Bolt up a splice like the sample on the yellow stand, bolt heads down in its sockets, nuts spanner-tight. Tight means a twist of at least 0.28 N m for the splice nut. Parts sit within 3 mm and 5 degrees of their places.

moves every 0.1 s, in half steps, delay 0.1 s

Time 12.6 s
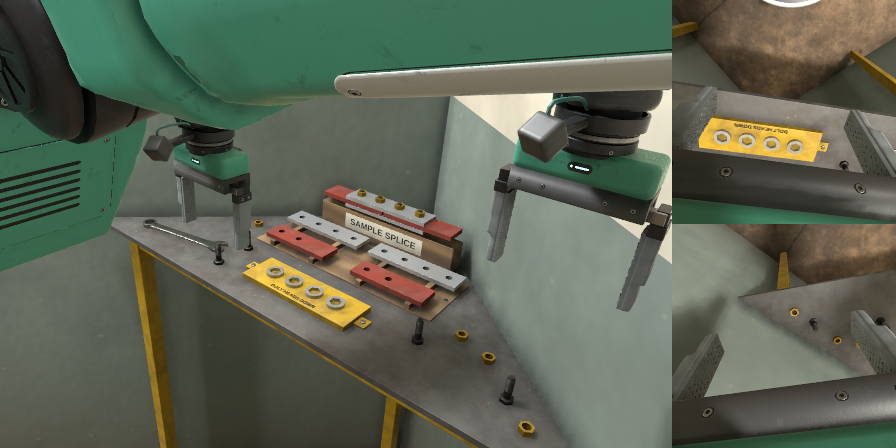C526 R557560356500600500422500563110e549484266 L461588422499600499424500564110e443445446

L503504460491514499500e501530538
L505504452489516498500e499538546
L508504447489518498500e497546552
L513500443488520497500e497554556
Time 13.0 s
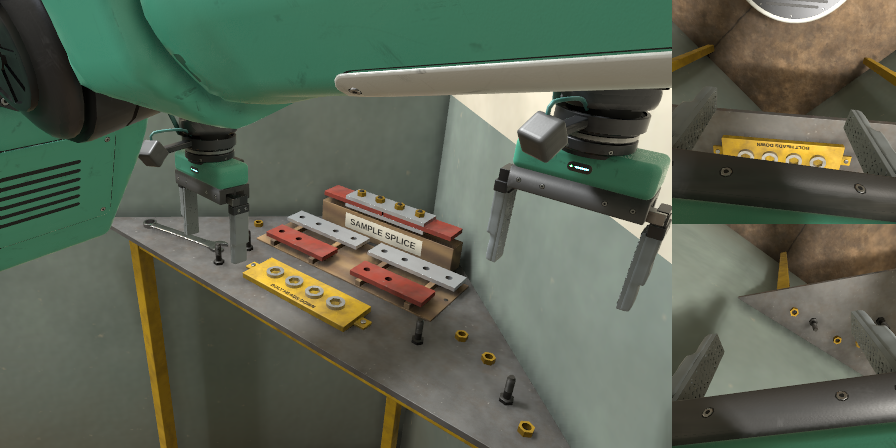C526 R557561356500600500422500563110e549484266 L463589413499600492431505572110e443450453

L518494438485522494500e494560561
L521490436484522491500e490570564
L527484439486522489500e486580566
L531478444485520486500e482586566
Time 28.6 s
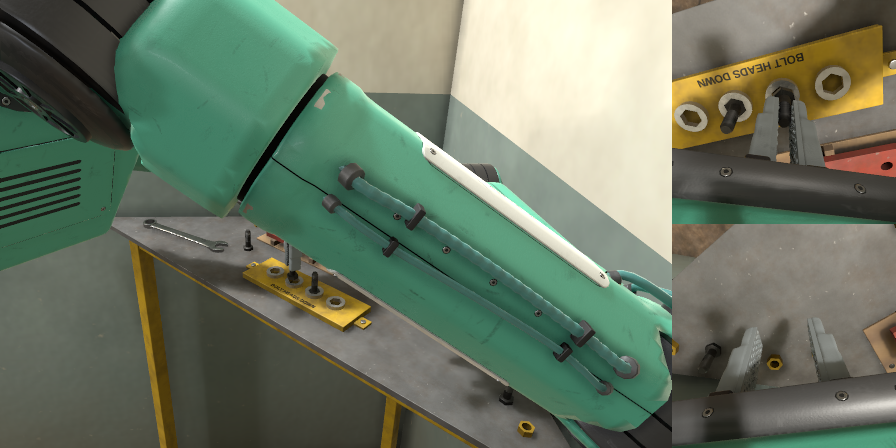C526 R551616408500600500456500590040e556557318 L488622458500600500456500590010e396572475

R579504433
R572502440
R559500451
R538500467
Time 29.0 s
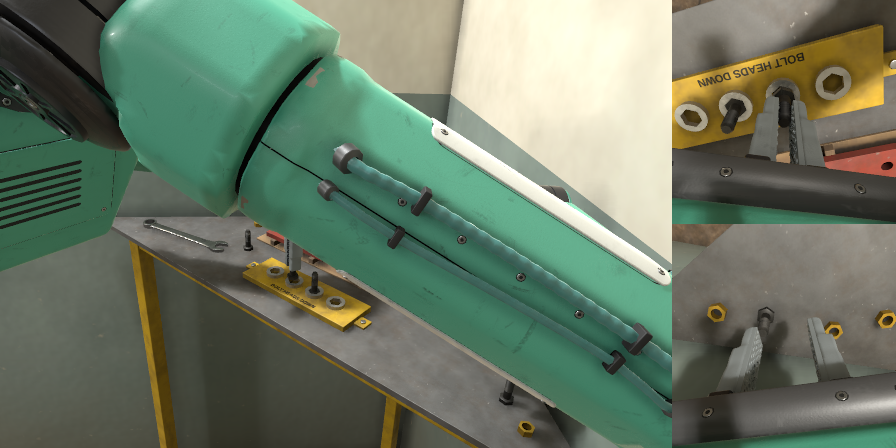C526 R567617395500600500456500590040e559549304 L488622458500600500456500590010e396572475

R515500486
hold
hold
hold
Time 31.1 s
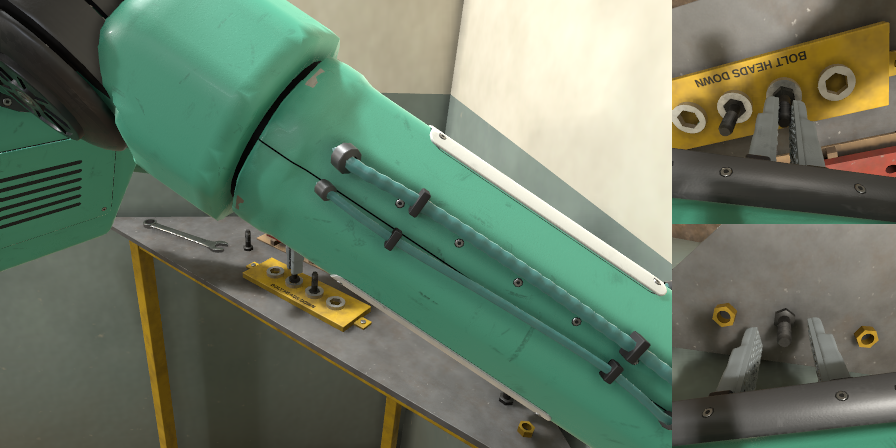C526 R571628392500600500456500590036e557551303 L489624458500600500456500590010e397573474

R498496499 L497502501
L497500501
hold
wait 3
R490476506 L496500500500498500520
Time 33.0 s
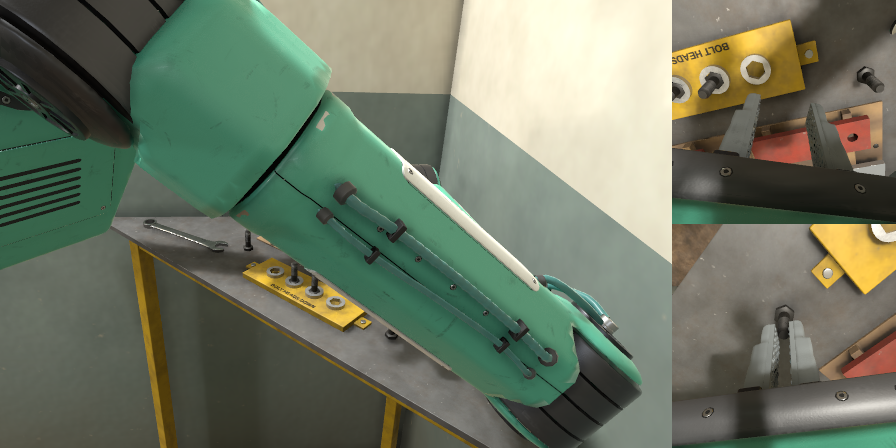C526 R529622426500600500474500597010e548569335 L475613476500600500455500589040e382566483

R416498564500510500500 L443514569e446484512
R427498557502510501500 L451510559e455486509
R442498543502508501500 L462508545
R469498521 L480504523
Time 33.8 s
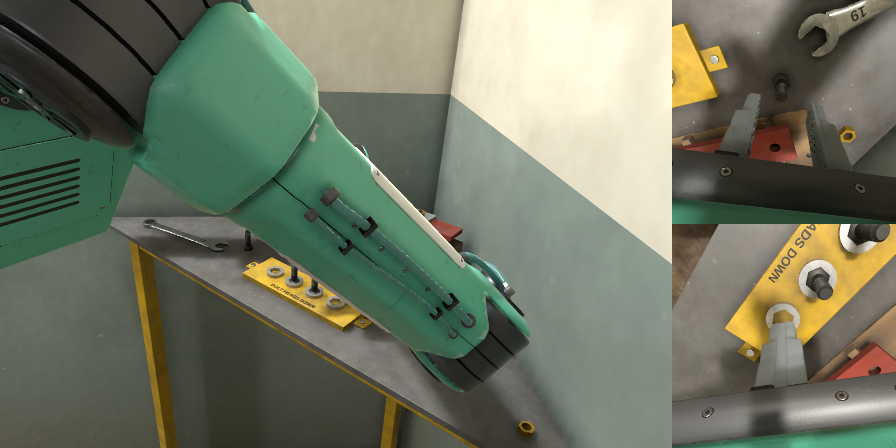C526 R508622443500600500483500599000e537575355 L461617494500600500455500590040e368562486

R498498499500500500528 L498498499
R503486499500508496500
R509472501502516489500e511484513
R518470501502528480500e525464524
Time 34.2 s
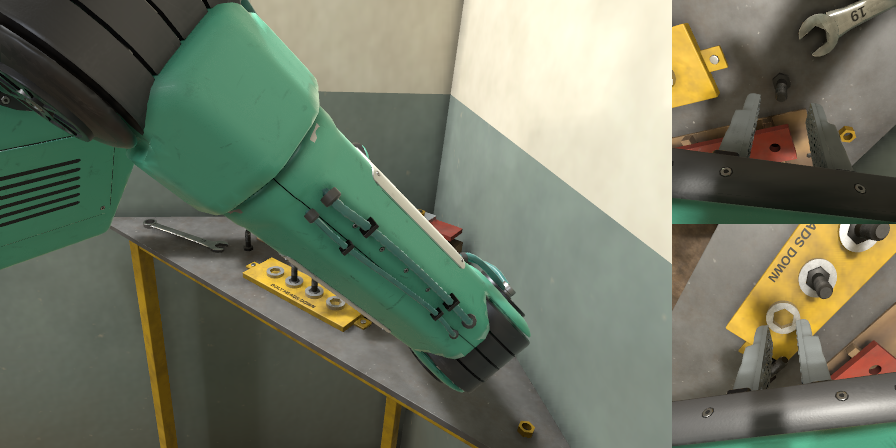C526 R508621443501600500485500599028e537575355 L461617494500600500455500590040e368562486

R525478501501542470500e533448538
R530488501497550466500e529442550
R531494499494552466500e519442558
R529496498492550467500e511442564
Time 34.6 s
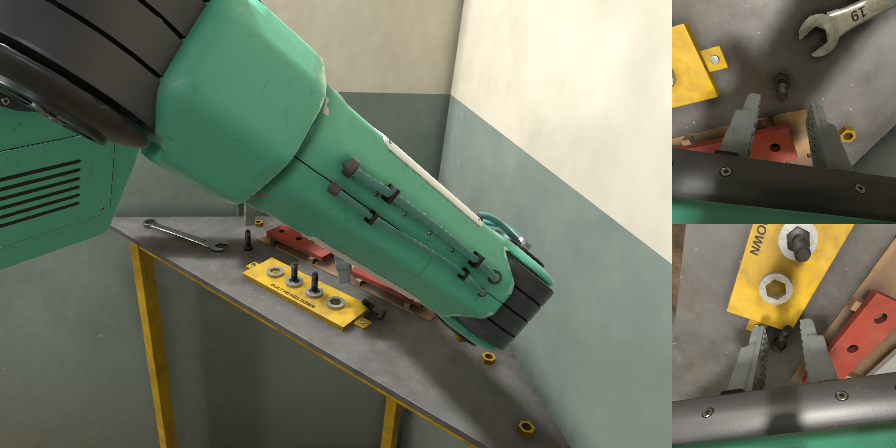C526 R513617444520598497514500599028e543565362 L461617494500600500455500590040e368562486

R527498497489550468500e502442568
R521504496490542473500e493454559
R515512495492530482500e490470545
R508512495494516490500e491486527
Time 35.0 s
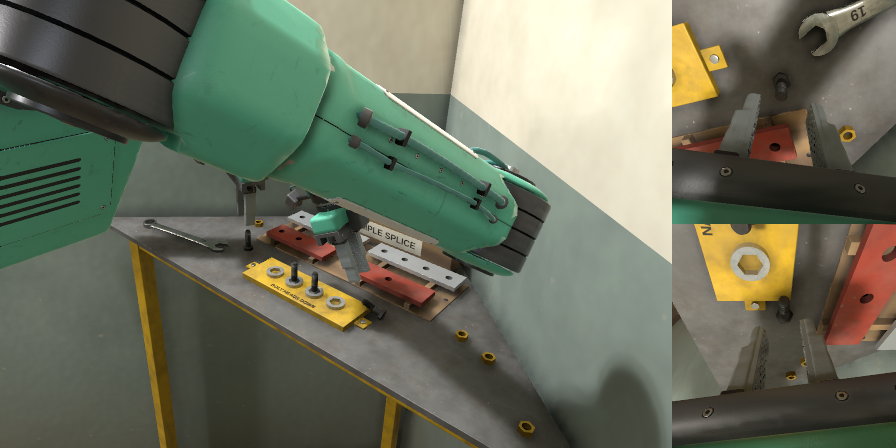C526 R519617444538590480547500588028e544554375 L461617494500600500455500590040e368562486

R504504498498506496500
hold
hold
R499498497
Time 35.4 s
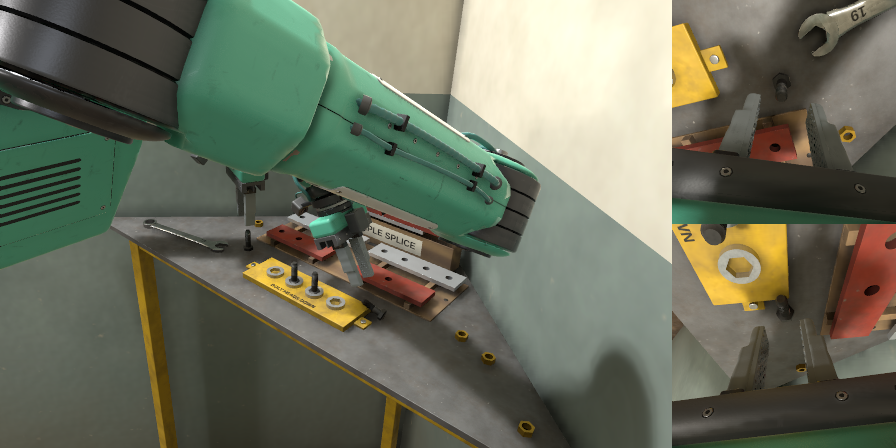C526 R520619444540588474554500584028e543552378 L461617494500600500455500590040e368562486

hold
R500498496
R503498495
hold
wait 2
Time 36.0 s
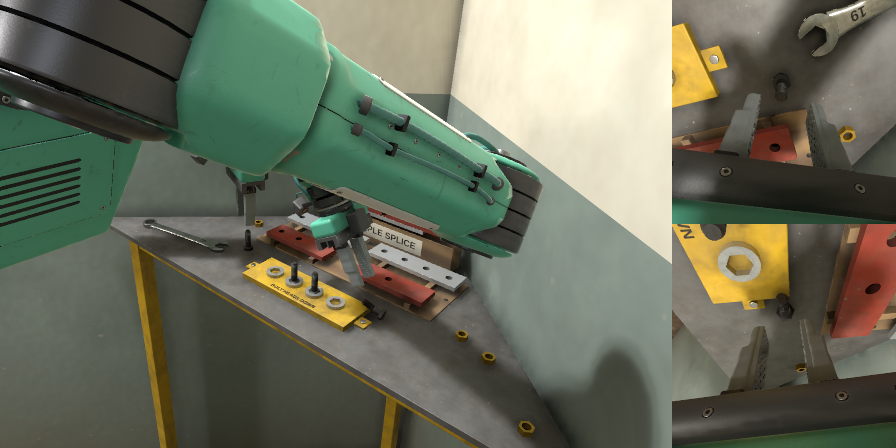C526 R521619443540588474554500584028e544552378 L461617494500600500455500590040e368562486

R505514496e501492505
R510528492500502500500e502488508
R515538490e501496503
R516540489500502500500
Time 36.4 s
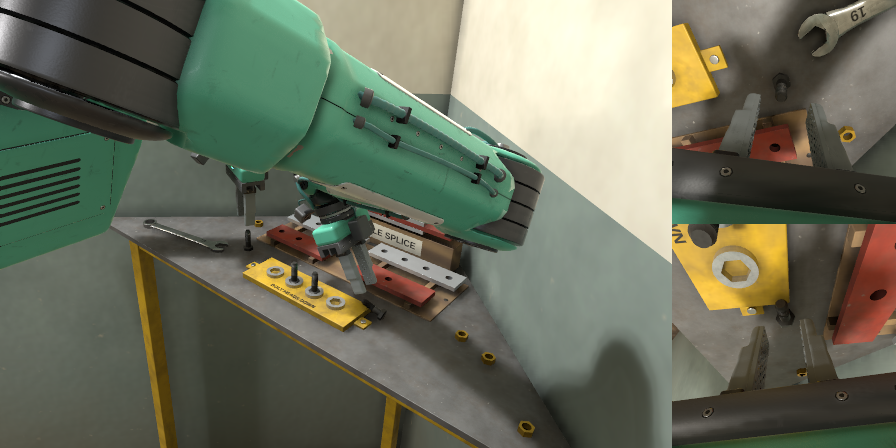C526 R522623442540588474555500584028e544550379 L461617494500600500455500590040e368562486

R514534488
R511524490
R506512494
hold
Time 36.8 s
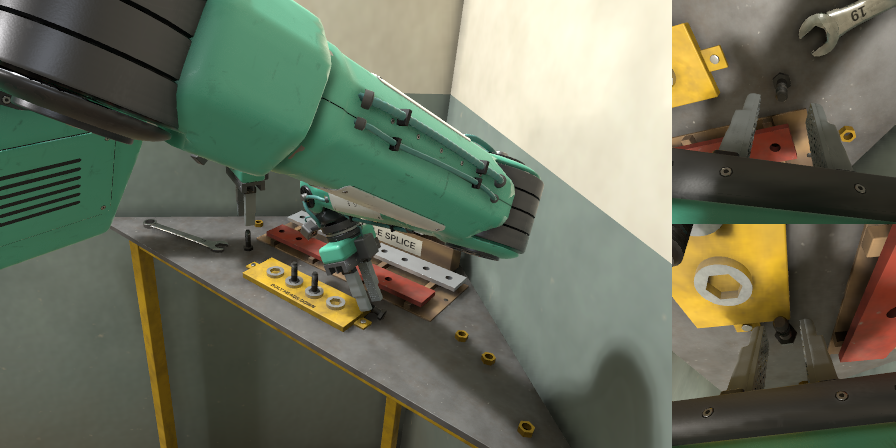C526 R525630441540588473555500583028e544552377 L461617494500600500455500590040e368562486

R499498497
R499498497501500498472
hold
hold
hold
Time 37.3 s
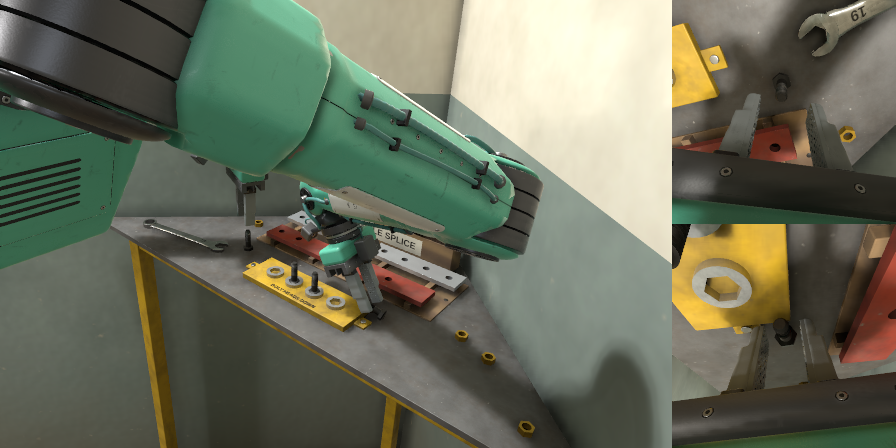C526 R525630441540588474555500583028e544552377 L461617494500600500455500590040e368562486

hold
hold
hold
hold
R499478497
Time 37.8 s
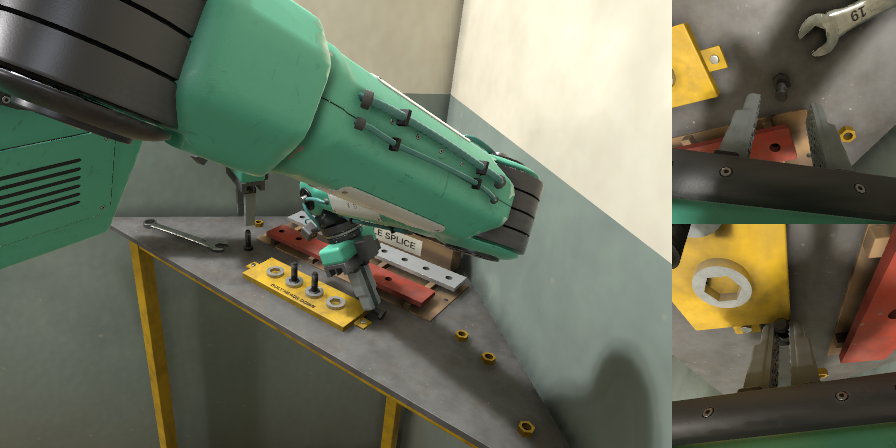C526 R525630441540588474555500583010e544552377 L461617494500600500455500590040e368562486

R497460498504500505500
R488460500515502523500
R478470498526504543500
R473480498532504552500
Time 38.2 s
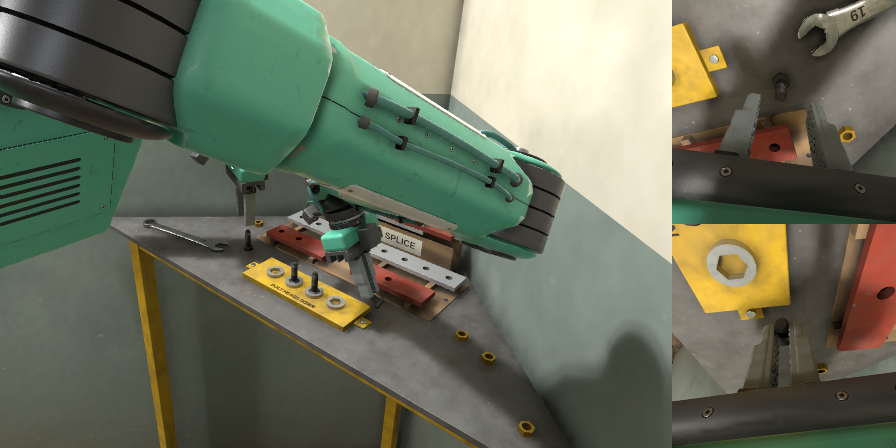C526 R523623441530593480556500583010e548550374 L461617494500600500455500590040e368562486

R472488500536504554500
R471494502537506552500
R471494502537506552500
R468494502537504552500
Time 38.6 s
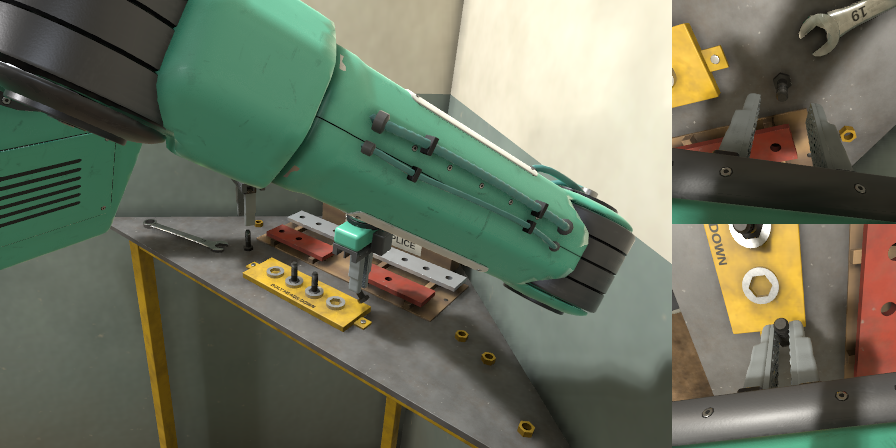C526 R517621441493600506559500581010e555552355 L461617494500600500455500590040e368562486

R470492503537504552500
R471494502538504553500
R474496501538504550500
R481502500529504538500
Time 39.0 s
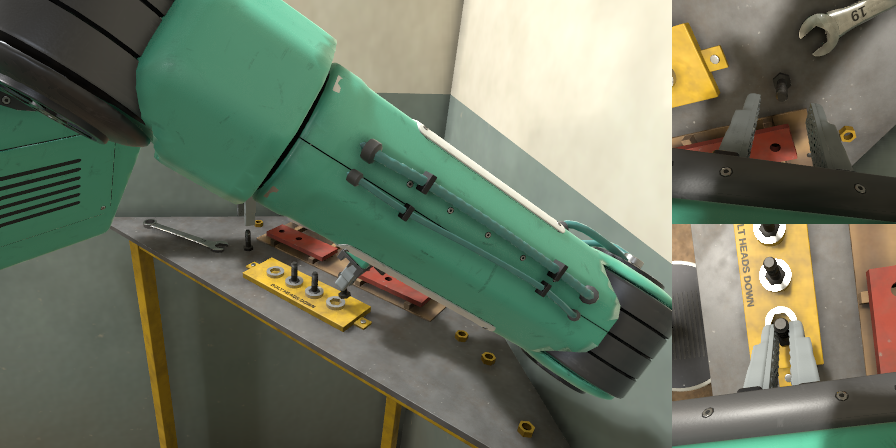C526 R511620442457585532561500579010e556558337 L461617494500600500455500590040e368562486

R488508500520504526500
R495508501511502513500
hold
hold
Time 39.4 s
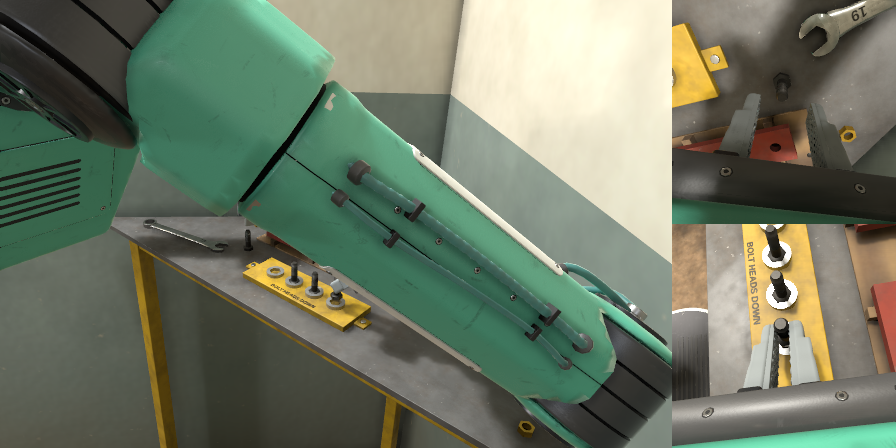C526 R509621443446572543562500578010e553563328 L461617494500600500455500590040e368562486

hold
hold
R498498496
R495498497
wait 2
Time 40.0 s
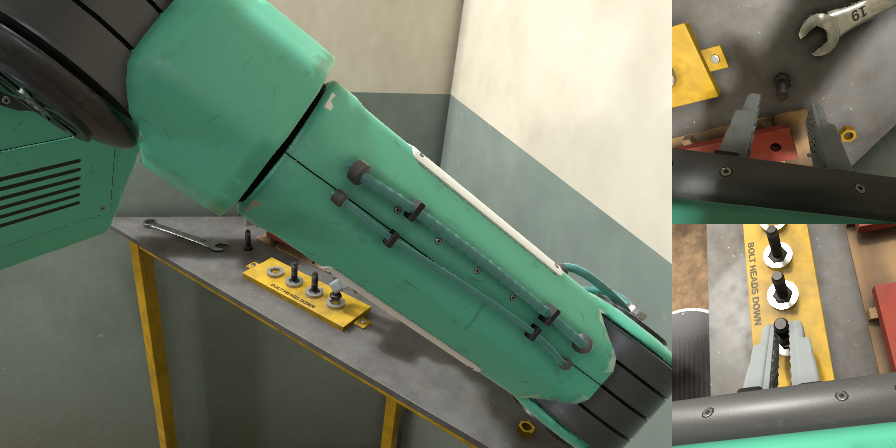C526 R509621443446572543562500578010e553563328 L461617494500600500455500590040e368562486

hold
R498500499
R499504497
R499508497501502498500
R501506498
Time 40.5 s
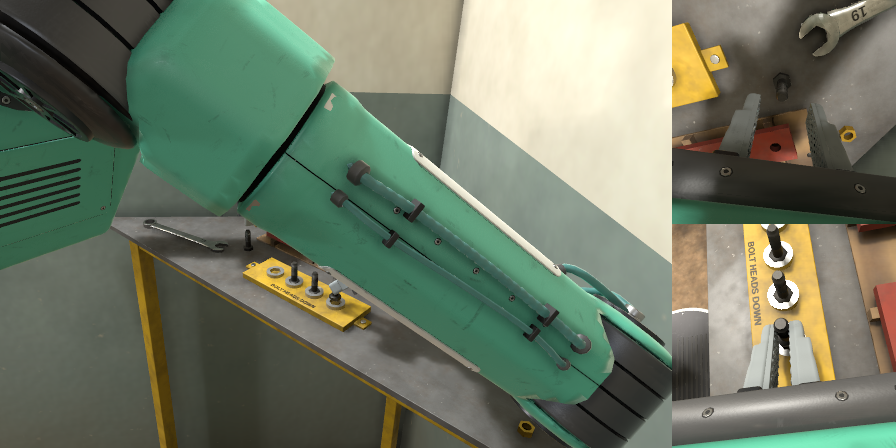C526 R509622443446572543562500578010e552564329 L461617494500600500455500590040e368562486

R500504500
R498506499
R498510499
R498510499
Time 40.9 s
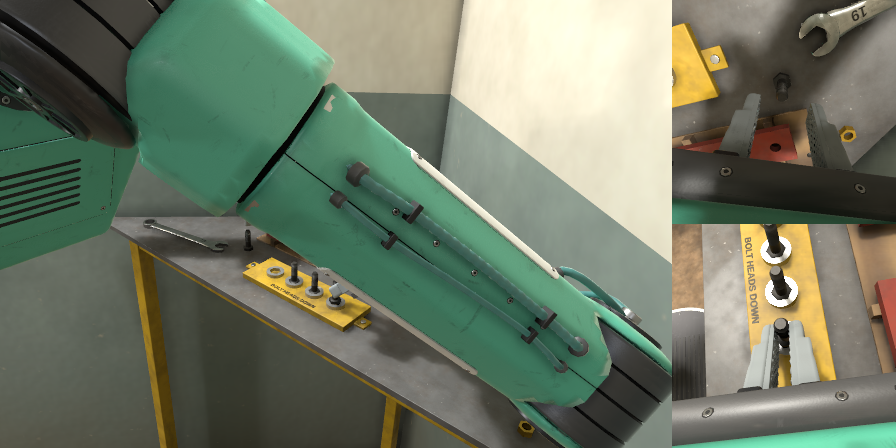C526 R509624443446572544563499578010e552564328 L461617494500600500455500590040e368562486

R498498499500500500500
R498490499
hold
hold
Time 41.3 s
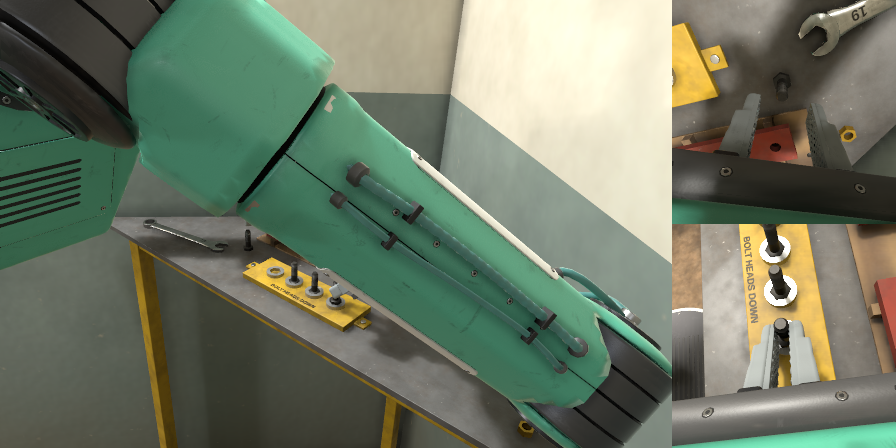C526 R509624443447572544563499578010e552564328 L461617494500600500455500590040e368562486

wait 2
R499492497
R499486497
R498484499
R498488499
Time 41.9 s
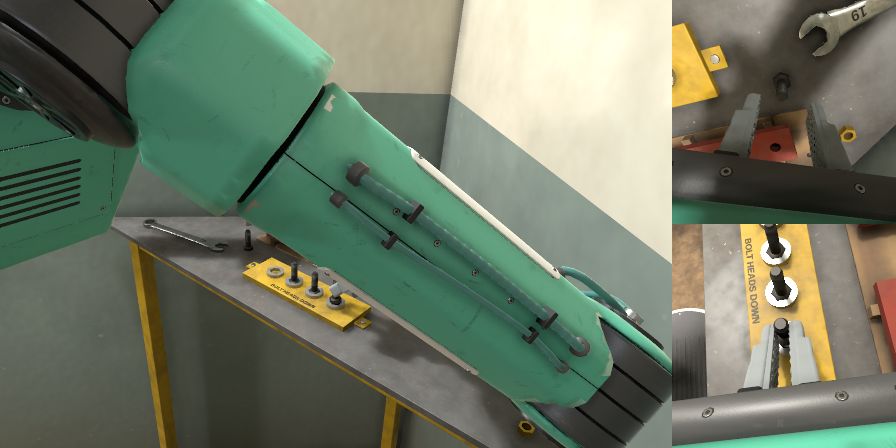C526 R509623443446572544563499578010e552564328 L461617494500600500455500590040e368562486

hold
R498496499
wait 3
R499500497
R499506497
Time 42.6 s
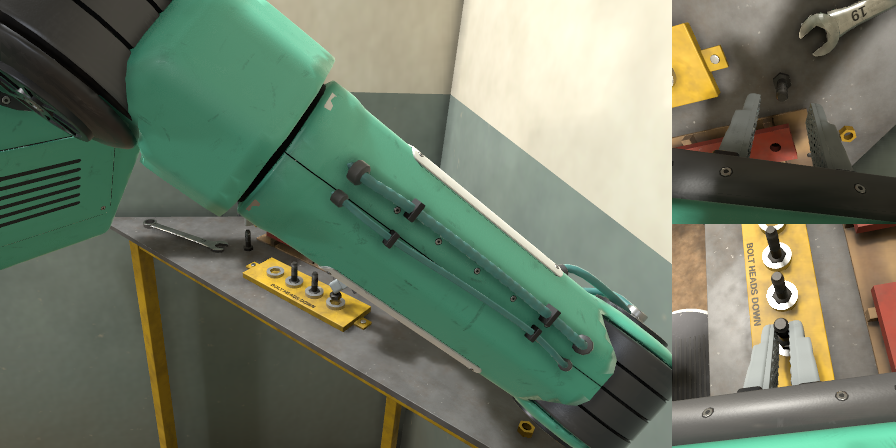C526 R509621443446572544563499578010e553563328 L461617494500600500455500590040e368562486

R500508500
R498508499
R498506499
R499506497
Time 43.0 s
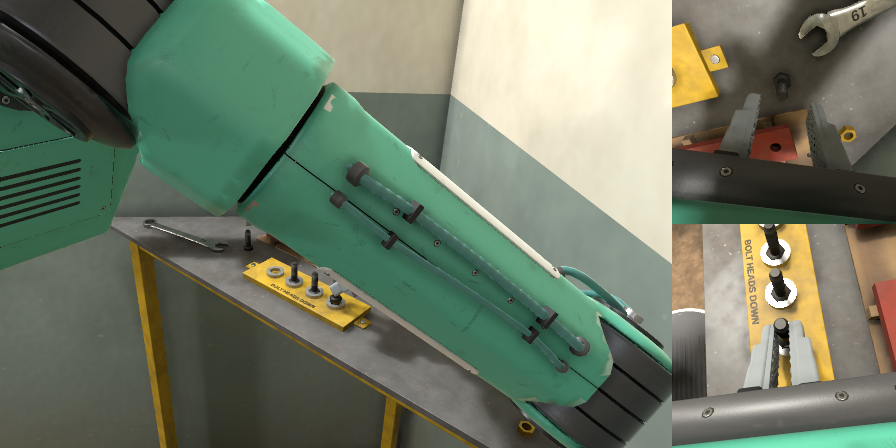C526 R509623443446572544563499578010e552564328 L461617494500600500455500590040e368562486

R499508497
R498510499
R498506499
hold
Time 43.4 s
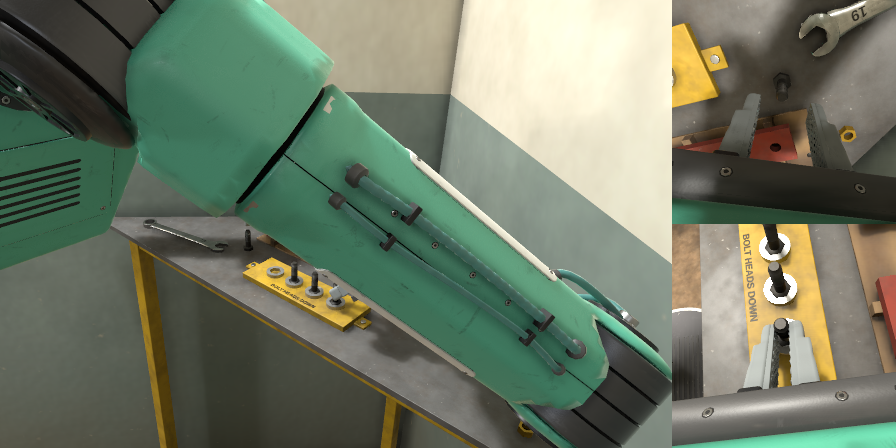C526 R509625443446572544563499578010e551565328 L461617494500600500455500590040e368562486

hold
R499502497500500500520 L501512498
R499498497 L504526498
R498478499 L502538497
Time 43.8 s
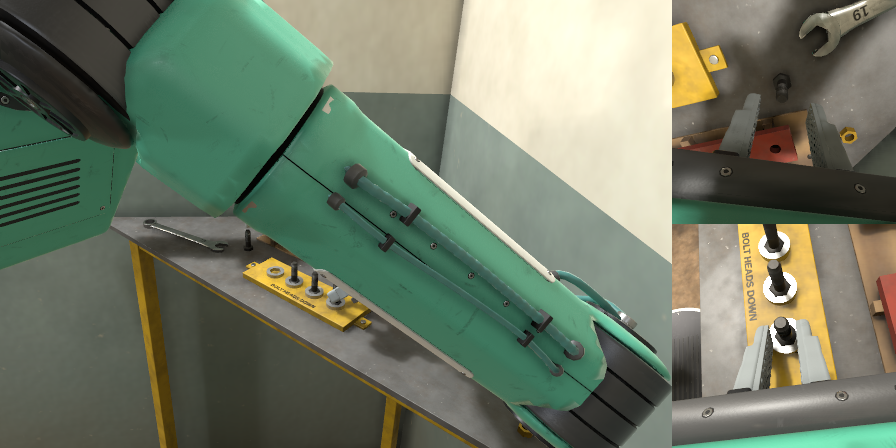C526 R509626442446572544563499578029e551565328 L461619494500600500455500589040e368562486

R500456500 L501542498
R502436501498500499500 L498536499
R506430506496498495526 L498526499501500498460
R529454526489498484500 L498514499
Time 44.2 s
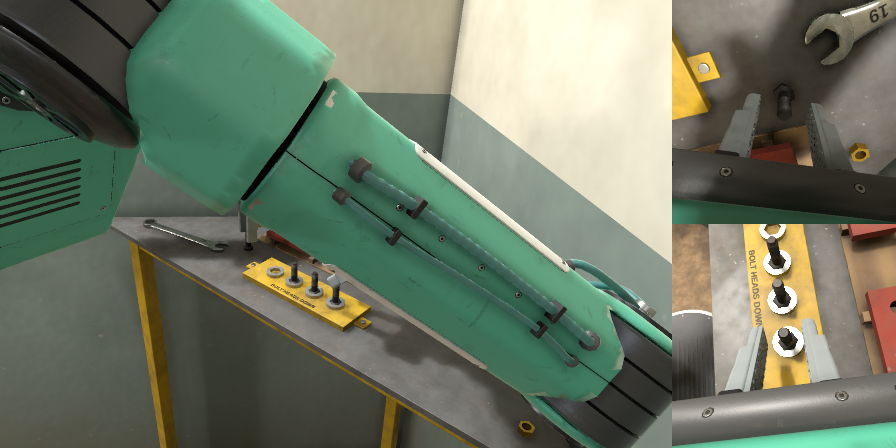C526 R510616443447573544563500578041e554562328 L462627494500600500455500590040e369565485

R553486548480500474500 L498504499500500500500
R566506562474500469500
R572516563472500465500
R572518563473500463500
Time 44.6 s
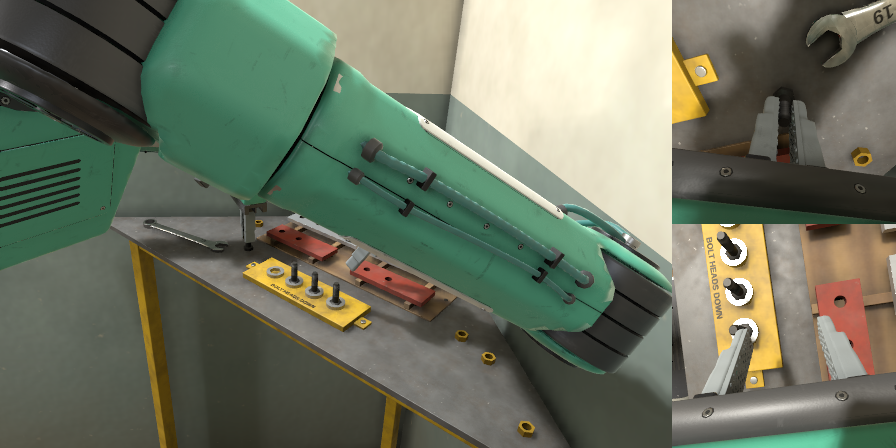C526 R522613453462587531562500578056e556556342 L462629494500600500456500590010e369565484

R571518561473500463500
R573518562472500465500
R572516559472500465500
R561512550477500468500
